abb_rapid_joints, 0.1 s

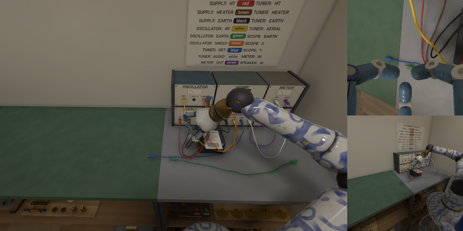R joints 68 68 116 115 122 -65 -4, 492 96 172, 34 50 -80, -40 -69 -60, 19, tips 0 -17 133, 15 9 133, -15 9 132. Torso joints 386. Base. Head 1 39. Camera 26 152 622, 78 2 -63, 2 -100 0
MoveAbsJ [67.9,67.7,115.7,115.2,121.9,-64.6,-3.8], vmax, fine, tool0;
g_MoveTo 18.6;
Set_thumb [0.0,-17.0,132.7];
Set_index [15.0,9.0,132.6];
Set_middle [-15.0,9.0,132.4];
Set_torso [386.3];
Set_base [0.0,0.0,0.0];
Set_head [1.1,39.0];

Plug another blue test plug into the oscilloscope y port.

MoveAbsJ [59.4,66.0,113.5,114.4,122.3,-62.7,-3.4], vmax, fine, tool0;
g_MoveTo 18.4;
Set_thumb [0.0,-17.1,133.1];
Set_index [14.8,9.0,132.6];
Set_middle [-15.2,9.0,132.6];
Set_base [0.1,0.0,0.0];
Set_head [1.1,39.1];
